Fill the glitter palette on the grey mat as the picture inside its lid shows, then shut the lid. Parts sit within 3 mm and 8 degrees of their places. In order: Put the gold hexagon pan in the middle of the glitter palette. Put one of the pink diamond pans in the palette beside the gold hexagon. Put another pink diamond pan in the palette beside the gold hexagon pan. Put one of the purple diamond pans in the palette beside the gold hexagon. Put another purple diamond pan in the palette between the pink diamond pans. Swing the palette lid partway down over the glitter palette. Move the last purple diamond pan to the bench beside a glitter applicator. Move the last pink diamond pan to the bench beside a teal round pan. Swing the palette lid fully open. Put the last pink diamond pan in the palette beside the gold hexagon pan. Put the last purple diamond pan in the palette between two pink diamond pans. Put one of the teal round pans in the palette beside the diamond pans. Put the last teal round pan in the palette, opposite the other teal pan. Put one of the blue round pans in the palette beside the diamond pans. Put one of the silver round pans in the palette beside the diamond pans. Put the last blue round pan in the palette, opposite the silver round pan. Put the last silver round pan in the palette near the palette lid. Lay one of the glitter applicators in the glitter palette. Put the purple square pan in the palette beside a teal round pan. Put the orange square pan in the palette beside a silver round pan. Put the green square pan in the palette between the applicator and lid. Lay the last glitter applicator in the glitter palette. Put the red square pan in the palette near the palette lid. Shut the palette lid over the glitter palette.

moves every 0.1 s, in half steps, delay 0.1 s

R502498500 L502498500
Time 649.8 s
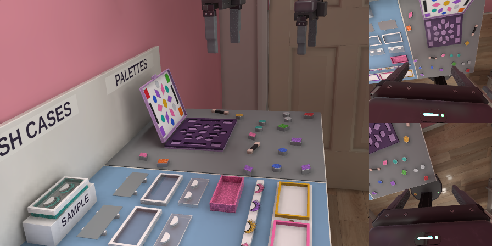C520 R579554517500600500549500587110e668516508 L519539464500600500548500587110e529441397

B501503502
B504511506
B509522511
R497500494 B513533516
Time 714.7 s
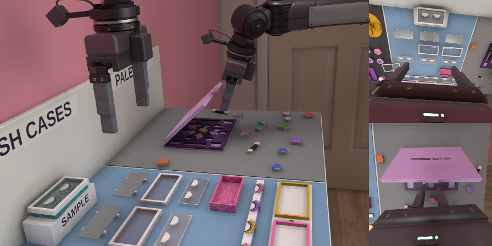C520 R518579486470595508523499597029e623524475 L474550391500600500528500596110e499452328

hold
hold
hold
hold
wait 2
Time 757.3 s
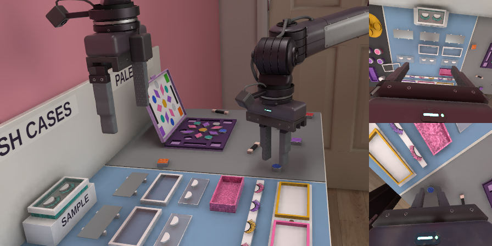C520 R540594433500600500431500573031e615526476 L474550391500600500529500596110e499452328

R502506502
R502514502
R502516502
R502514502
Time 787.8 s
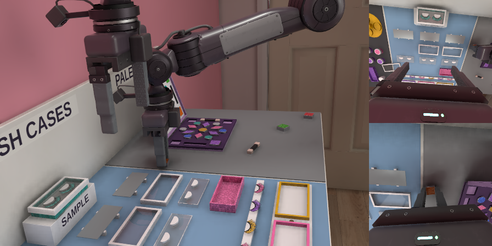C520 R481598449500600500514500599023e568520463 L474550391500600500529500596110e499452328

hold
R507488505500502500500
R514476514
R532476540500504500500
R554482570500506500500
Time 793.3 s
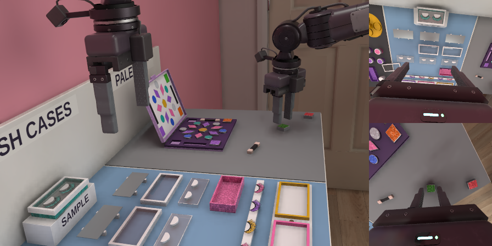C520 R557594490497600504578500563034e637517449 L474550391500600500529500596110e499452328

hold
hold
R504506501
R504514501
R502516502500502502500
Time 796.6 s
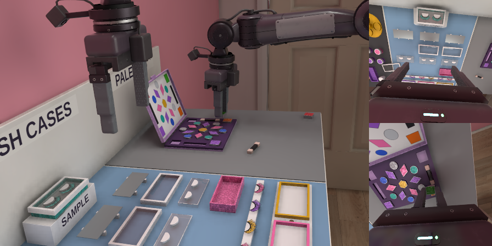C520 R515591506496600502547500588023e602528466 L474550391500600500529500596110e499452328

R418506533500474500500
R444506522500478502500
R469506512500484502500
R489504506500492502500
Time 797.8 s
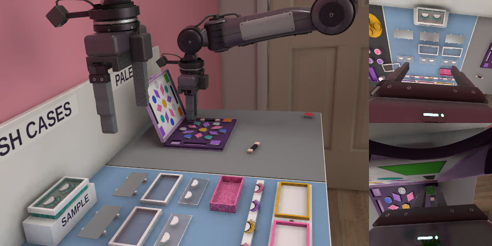C520 R498596513495600501528500596023e583525478 L474550391500600500529500596110e499452328

R502506500
R502502500
hold
hold
R502498498500500500510
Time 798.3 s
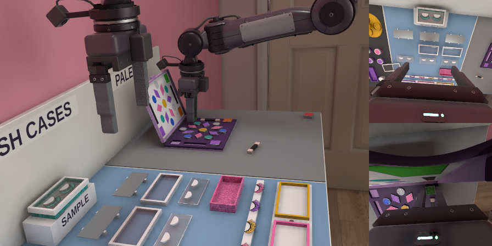C520 R498597513495600502528500596023e583525478 L474550391500600500529500596110e499452328

R502496498500500500506
hold
R502498500
hold
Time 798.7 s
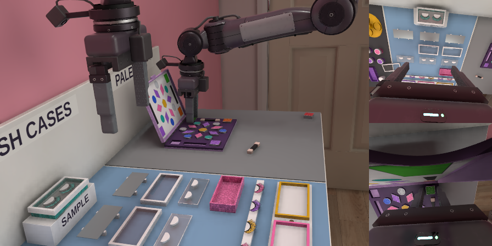C520 R498597513495600502528500596031e583525478 L474550391500600500528500596110e499452328

hold
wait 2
R502488500
R505478495500496500500
R521480473500474500500
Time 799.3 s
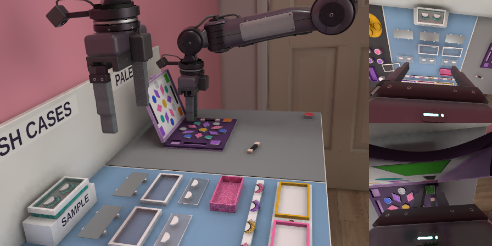C520 R498595513495600502528500596029e583525478 L474550391500600500529500596110e499452328

R539490446500452498489
R558494422502440498500
R568494404502438498500
R571494398500440498500
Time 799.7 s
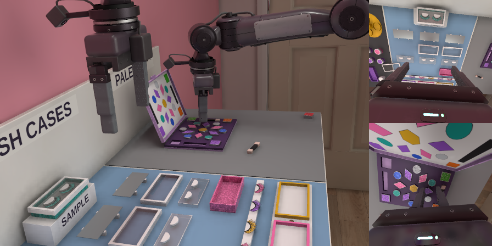C520 R507593499496600501491499600025e592527473 L474550391500600500529500596110e499452328

R571494400499440496500
R569494400501438496500
R568496402499438496500
R563502411499440496500
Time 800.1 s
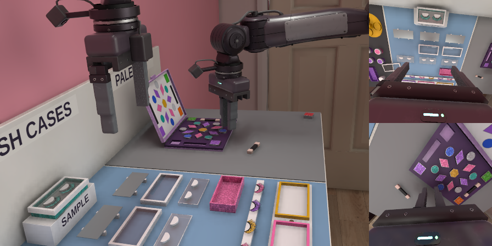C520 R523591477498600500447498585018e608528467 L474550391500600500528500596110e499452328

R554510424500442498500
R540512448500450498500
R523510473500462498500
R509506489500478498500
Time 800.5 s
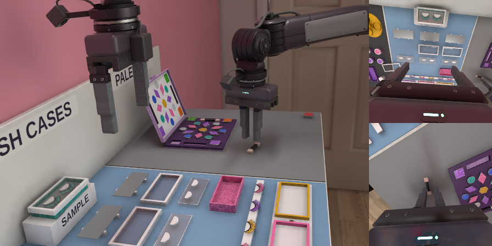C520 R533593463500600500418499557018e617526470 L475550391500600500529500596110e499452328

hold
hold
hold
R504506499500498500500
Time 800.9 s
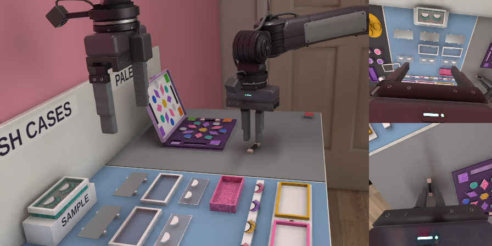C520 R533594462500600500415500552018e617526471 L474550391500600500529500596110e499452328

R504514499
R502516502
R502514502
R502510500
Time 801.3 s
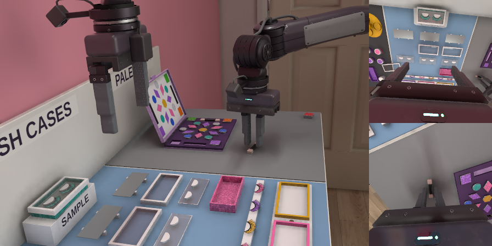C520 R533597462500600500414500551018e617526473 L474550391500600500528500596110e499452328

R502506500
hold
hold
R502498500500500502488
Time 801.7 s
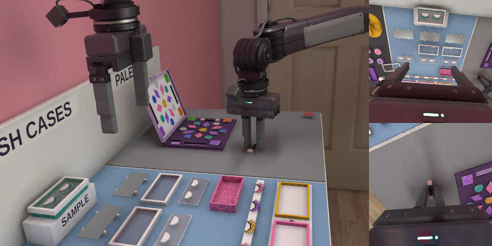C520 R533598462500600500414500551018e616526475 L474550391500600500529500596110e499452328

hold
hold
hold
hold
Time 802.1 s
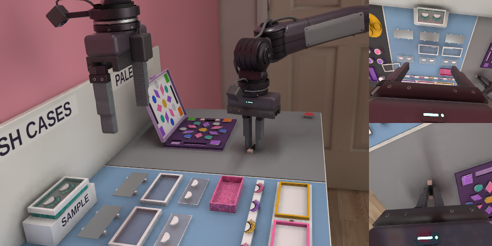C520 R533598462500600500414500551008e617526476 L474550391500600500529500596110e499452328

hold
hold
R502500500500500500497
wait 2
R498488502500514500500
R490478503500530500500
R473476508500548500500
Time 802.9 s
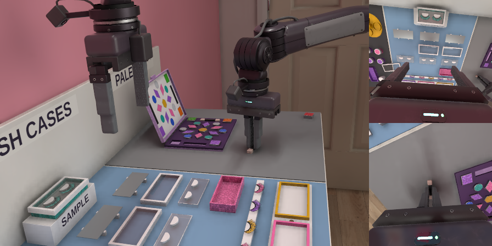C520 R533597462500600500416500555007e617526474 L474550391500600500529500596110e499452328

R451480513500562500500
R432484519500568500500
R422488522500568500500
R420492523500566500500
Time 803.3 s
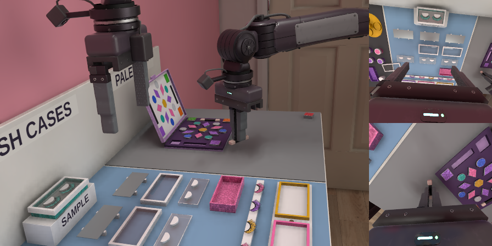C520 R523593464500600500447500585007e610528467 L475550391500600500528500596110e499452328

R420494523500566500500
R428500522500568502500
R442504518500566502500
R461506511502556500500
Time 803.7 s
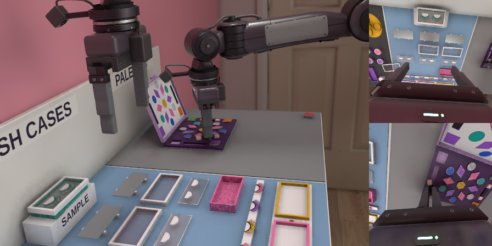C520 R505592469500600500496500600007e594528467 L474550391500600500529500596110e499452328

R479506507502542502500
R492504503500522502500
hold
hold
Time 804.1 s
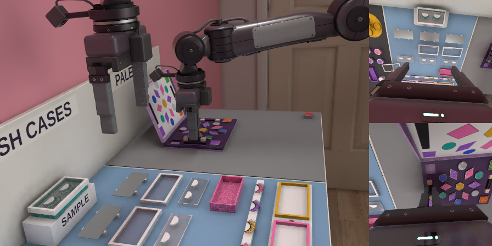C520 R499594471500600500528500596007e589527467 L474550391500600500529500596110e499452328

R502498502500500500500
R502500502
R502504500
R502508500
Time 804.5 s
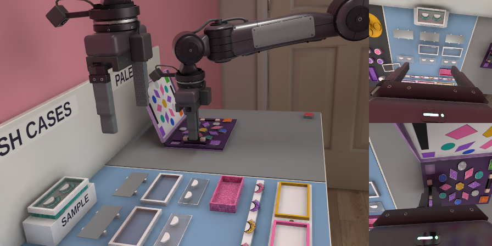C520 R499594471500600500528500596007e589527467 L474550391500600500528500596110e499452328

R502510500
R504508499
R504506501
R502504502
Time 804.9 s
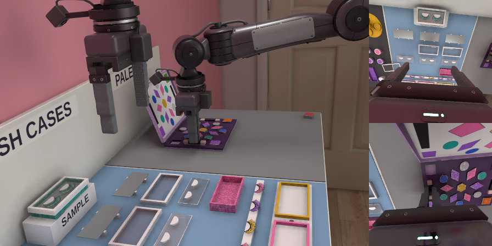C520 R499596471500600500528500596007e589527467 L474550391500600500529500596110e499452328

hold
hold
R502502502500502500500
R503502504
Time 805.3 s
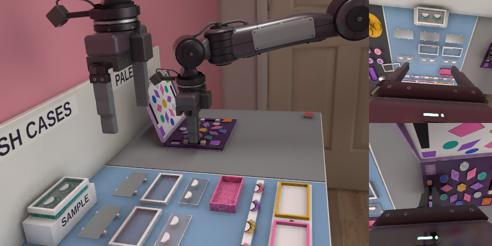C520 R499596471500600500528500596007e588527467 L474550391500600500528500596110e499452328

hold
R504500501
hold
hold
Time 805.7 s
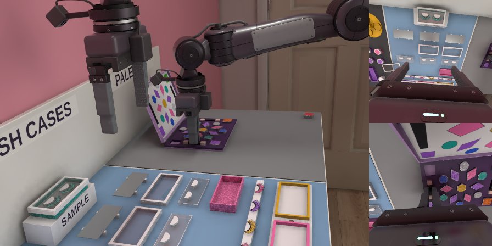C520 R499596471500600500529500596007e589527467 L474550391500600500529500596110e499452328

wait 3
R502498502
hold
hold
R503500504
R503502504500500500508
hold
R502502502
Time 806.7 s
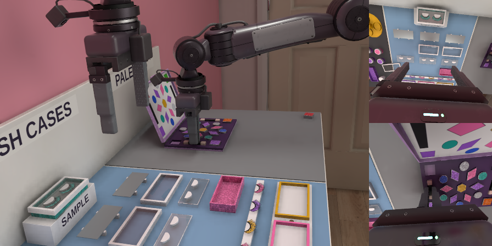C520 R499596471500600500529500596007e589527467 L474550391500600500528500596110e499452328

hold
hold
hold
hold
